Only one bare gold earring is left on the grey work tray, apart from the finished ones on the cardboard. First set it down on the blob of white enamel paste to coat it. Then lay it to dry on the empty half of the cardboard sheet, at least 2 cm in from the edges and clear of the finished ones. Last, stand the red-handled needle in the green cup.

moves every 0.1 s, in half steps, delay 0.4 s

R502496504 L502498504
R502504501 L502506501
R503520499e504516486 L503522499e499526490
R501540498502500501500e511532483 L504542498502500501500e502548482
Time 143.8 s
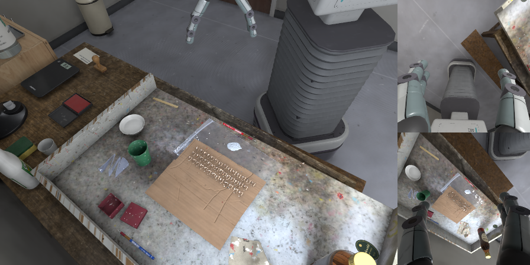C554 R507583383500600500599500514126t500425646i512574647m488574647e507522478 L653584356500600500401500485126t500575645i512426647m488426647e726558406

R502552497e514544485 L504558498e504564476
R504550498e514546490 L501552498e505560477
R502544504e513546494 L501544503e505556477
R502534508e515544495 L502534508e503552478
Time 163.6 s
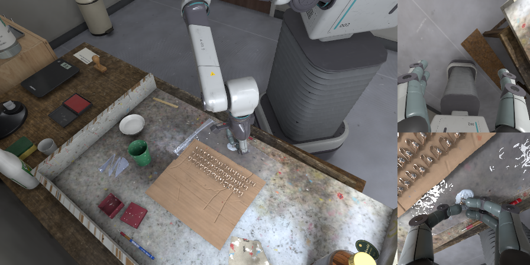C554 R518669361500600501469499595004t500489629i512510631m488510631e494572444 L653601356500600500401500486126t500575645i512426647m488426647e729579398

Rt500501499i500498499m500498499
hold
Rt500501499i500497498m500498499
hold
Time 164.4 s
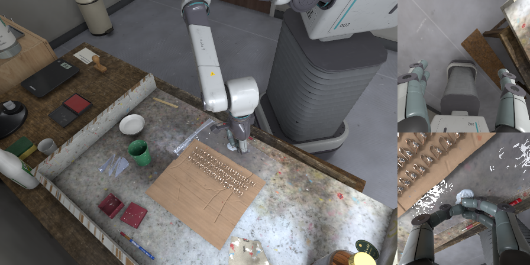C554 R518669361500600501469499595000t500492629i512506631m488504630e494572444 L653601356500600500401500486126t500575645i512426647m488426647e729579398

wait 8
R501492506
R502486508
R502478511
R502474511
R502470508
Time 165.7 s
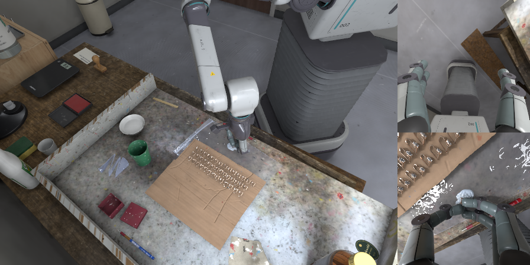C554 R518669361500600501469499595000t500492629i512506631m488503630e494572444 L653601356500600500401500486126t500575645i512426647m488426647e729579398

R503470507
R501478506
hold
hold
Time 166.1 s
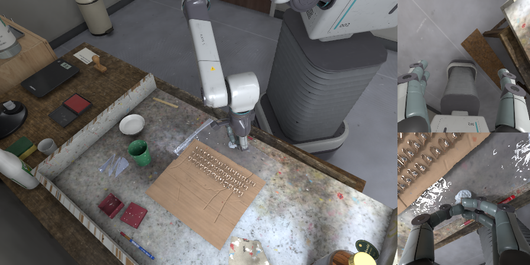C554 R519666362500600500469499595000t500492629i512505631m488503630e495568446 L653601356500600500401500486126t500575645i512426647m488426647e729579398

hold
R489492488500504500500
R474488474500510500500
R456488454500516500500
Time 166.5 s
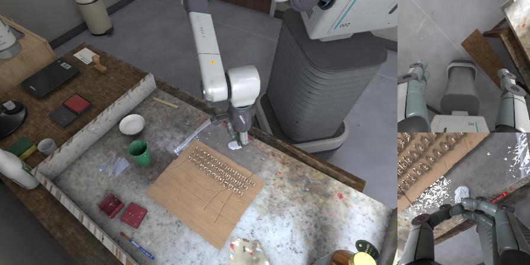C554 R519662363500600501469499595000t500492629i512505631m488503630e495567447 L653601356500600500401500486126t500575645i512426647m488426647e729579398

R446488440497520501500
R445490442499520502500
R451492451499518502500
R454494458500518500500
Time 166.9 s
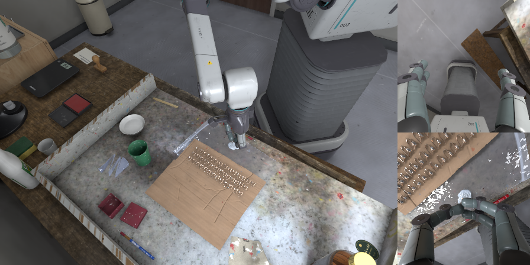C554 R515661359500600501473499596000t500492629i512505630m488503630e495570444 L653601356500600500401500486126t500575645i512426647m488426647e729579398

R454496458500518500500e515496452
R448496452499520502500e531454434
R449494443498520503500e541450419
R439494433497522501500e545474410
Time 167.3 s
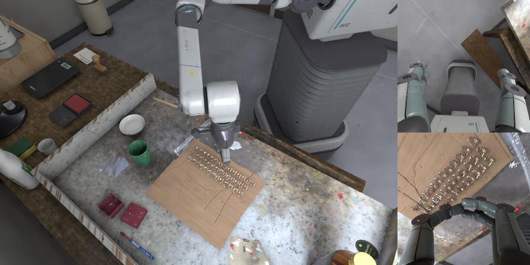C554 R504660346500600501487499599000t500492630i512505630m488503630e493581437 L653602356500600500401500486126t500575645i512426647m488426647e729579398

R431498426497526501500e548502402
R439508433497524501500
R452520449499518502500
R472528474499510502500
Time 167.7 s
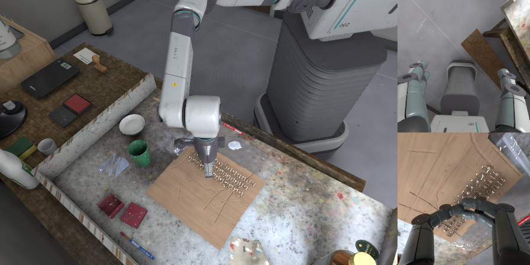C554 R493660335500600501502499600000t500492630i512505630m488503630e500574423 L653601357500600500401500486126t500575645i512426647m488426647e729579398

R490528493
R499520502
R502512504
R502506504
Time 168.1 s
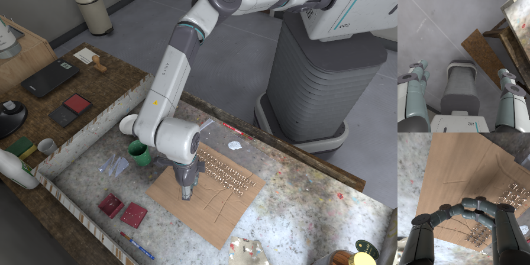C554 R481664322500600501516499599000t500492630i512505630m488503630e508579409 L653602356500600500401500485126t500575645i512426647m488426647e729579398

R501502506
hold
hold
hold
